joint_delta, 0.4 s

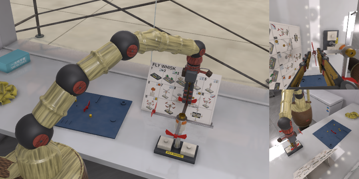R joints 33 45 13 53 0 68 -126, 685 -420 244, 1 0 -100, -100 -6 -1, 25. Torso joints 261. Base. Camera -560 -587 1094, 78 29 -55, 37 -93 4

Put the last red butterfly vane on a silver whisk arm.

R482461500525495515525500 B500500500
